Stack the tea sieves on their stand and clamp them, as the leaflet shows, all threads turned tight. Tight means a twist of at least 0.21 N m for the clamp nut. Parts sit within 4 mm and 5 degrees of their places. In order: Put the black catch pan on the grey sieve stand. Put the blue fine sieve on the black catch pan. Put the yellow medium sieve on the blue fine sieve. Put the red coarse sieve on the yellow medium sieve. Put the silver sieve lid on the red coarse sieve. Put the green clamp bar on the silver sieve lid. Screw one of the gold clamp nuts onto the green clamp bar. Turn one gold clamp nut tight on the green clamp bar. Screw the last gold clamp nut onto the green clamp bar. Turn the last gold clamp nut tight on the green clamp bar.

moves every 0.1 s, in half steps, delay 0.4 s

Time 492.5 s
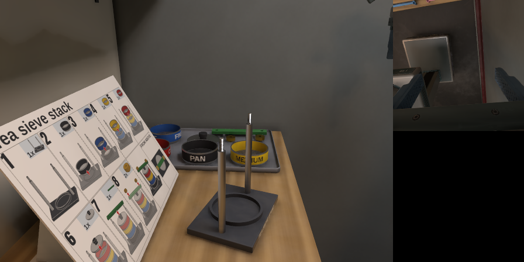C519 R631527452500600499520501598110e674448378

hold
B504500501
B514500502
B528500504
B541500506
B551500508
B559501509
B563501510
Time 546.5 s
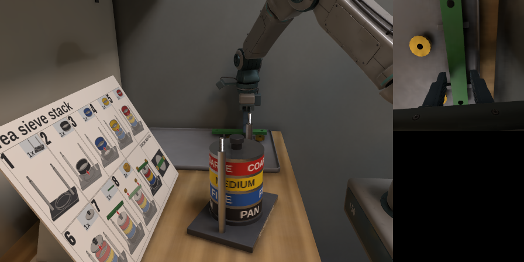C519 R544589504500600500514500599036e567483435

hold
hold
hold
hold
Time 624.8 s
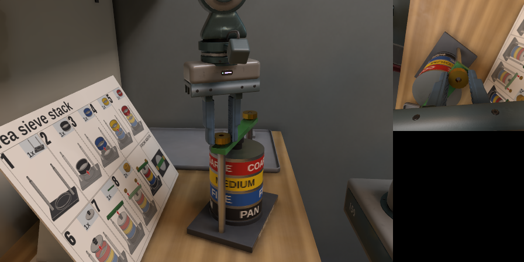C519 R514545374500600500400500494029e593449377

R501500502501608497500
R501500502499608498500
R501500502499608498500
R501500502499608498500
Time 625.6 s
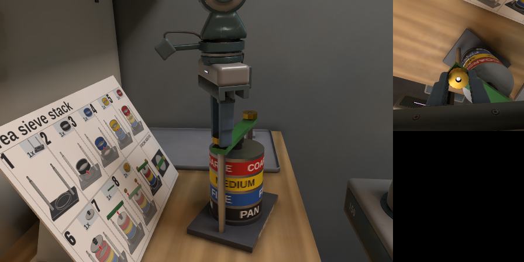C519 R514545374500600500494500600029e593449376

R501500502499608498500
R501500502500608500500
R501500502500608500500
R501500502500608500500
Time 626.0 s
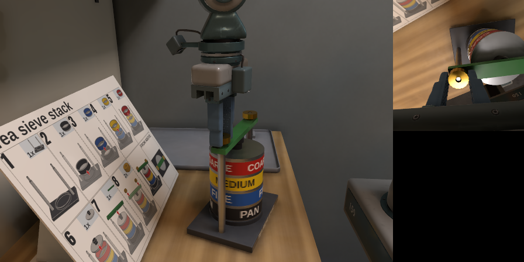C519 R514545374500600500566500575029e593449376

R501500502502608499500
R501500502501608497500
R501500502499602498500
R501500502500566500500
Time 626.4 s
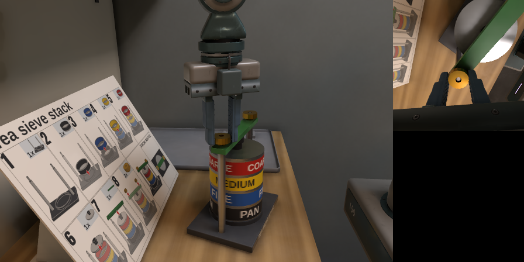C519 R514545374500600500600500506029e593449376

hold
R501500502500504500500
hold
R501500502500500500511
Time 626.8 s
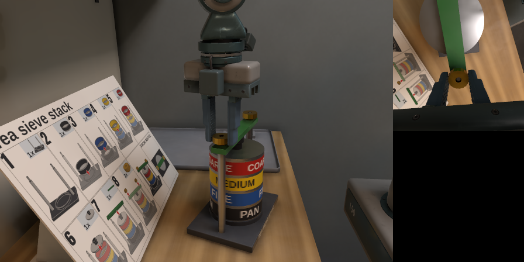C519 R514545374500600500578500437029e593449376

hold
hold
hold
R500500500500492500500
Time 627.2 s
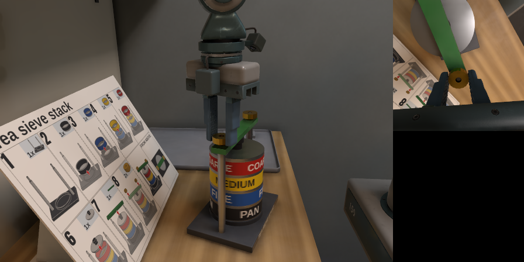C519 R514545374500600500575500433029e593449376

R500500500500456500500
R500500500500416500500
R500500500500396500500
R500500500500392500500
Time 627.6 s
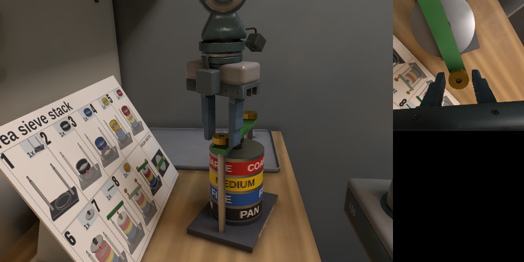C519 R514545374500600500575500434040e593449376

R500500500500392500500
R500500500500392500500
R500500500500392500500
R500500500500392500500
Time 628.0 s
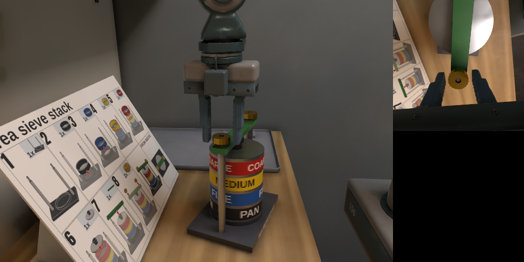C519 R514545374500600500599500487040e593449376

R500500500498392501500
R500498500498392501500
R500498500501392502500
R500500500501392502500
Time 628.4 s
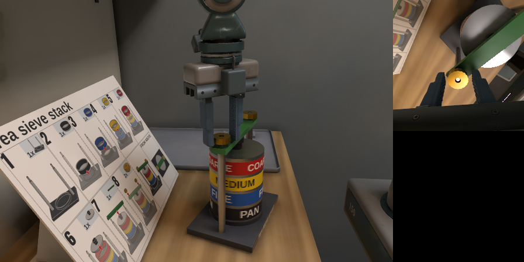C519 R514545374500600500579500561040e593449376

R500500500500392500500
R500500500500392500500
R500500500500392500500
R501500502500392500500
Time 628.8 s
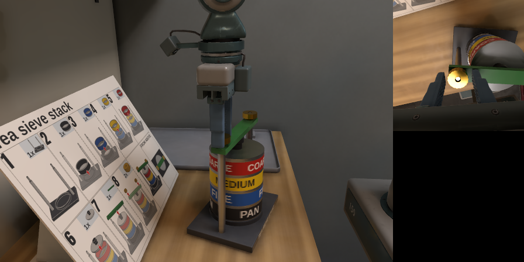C519 R514545374500600500513500599040e593449376

R501500502500392500500
R500500500501392502500
R500500500499392503500
R500498500498392501500
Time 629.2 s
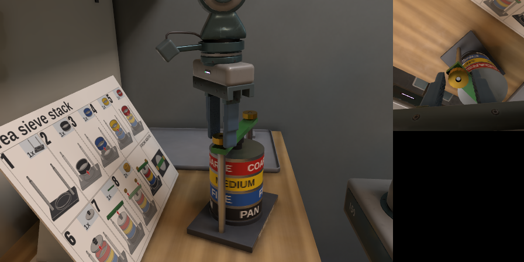C519 R514545374500600500439500579040e593449376

R500498500500392500500
R500500500501392502500
R500500500501392502500
R500500500500398500500
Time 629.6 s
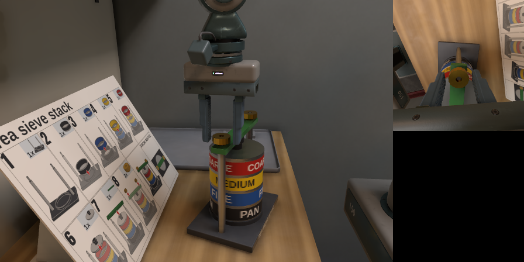C519 R514545374500600500401500513040e593449376

R500500500500434500500
hold
hold
R500500500500500500460
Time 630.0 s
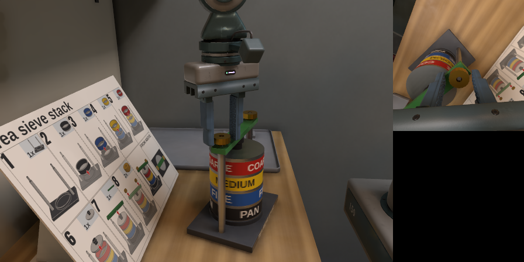C519 R514545374500600500421500439040e593449377

hold
hold
hold
R501498502500508500500
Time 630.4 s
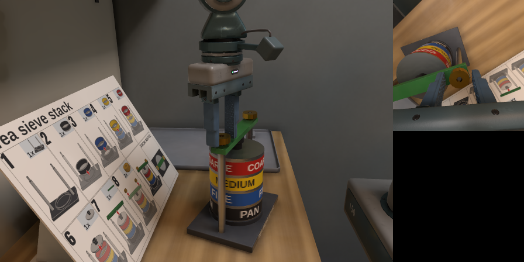C519 R514545374500600500434500425040e593449377

R501500502500544500500
R501500502500584500500
R501500502499604498500
R501500502499608498500
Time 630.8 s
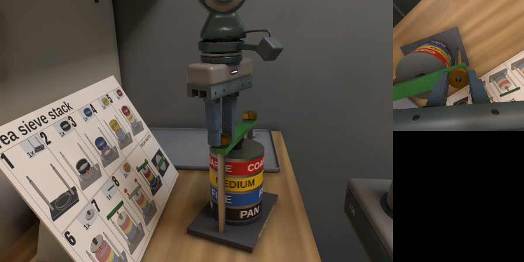C519 R514545374500600500434500425029e593449377

R501500502500608500500
R501500502502608499500
R501500502501608497500
R501500502499608498500
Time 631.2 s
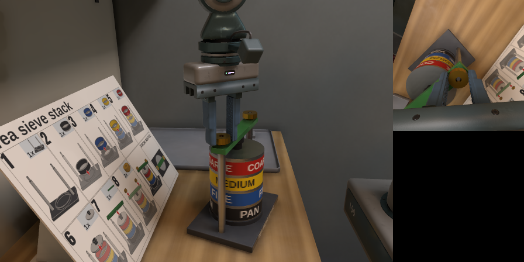C519 R514545374500600499403500475029e593449376

R501500502499610498500
R501500502499610498500
R501500502501608497500
R501500502501608497500
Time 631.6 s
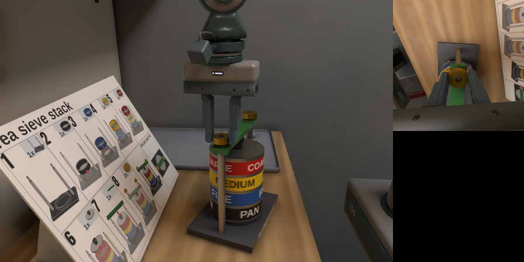C519 R514545374500600500414500550029e593449376

R501500502499608498500
R501500502500608500500
R501500502500608500500
R501500502500608500500
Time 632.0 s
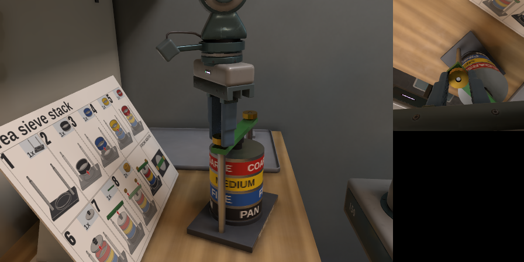C519 R514545374500600500475500597029e593449376

R501500502499608498500
R501500502499608498500
R501500502500608500500
R501500502500608500500
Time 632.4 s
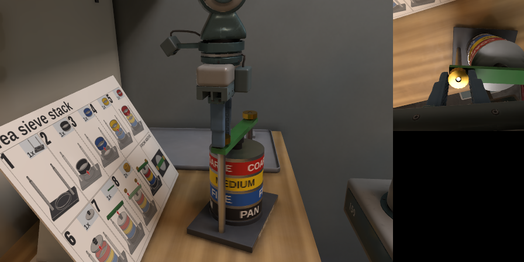C519 R514545374500600500551500586029e593449375

R501500502500608500500
R501500502500608500500
R501500502501608497500
R501500502501602497500
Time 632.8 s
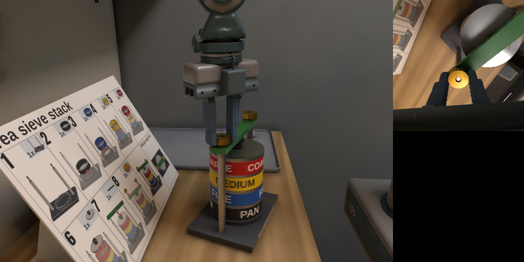C519 R514545374500600500597500525029e593449375

R501500502500566500500
hold
R501500502500504500500
hold
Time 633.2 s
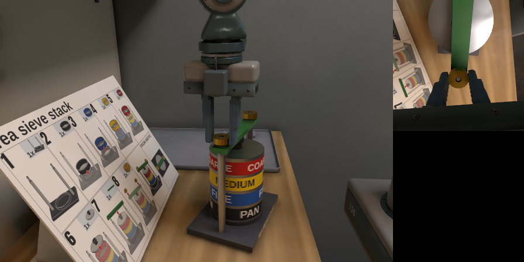C519 R514545374500600500587500450029e593449375

R501500502500500500511
hold
hold
hold
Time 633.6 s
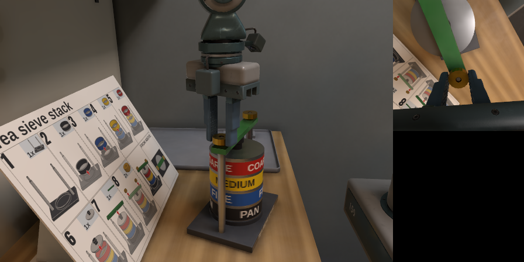C519 R514545374500600500575500434029e593449375

R499500498500492500500
R500500500500456500500
R500500500500416500500
R500498500500396500500
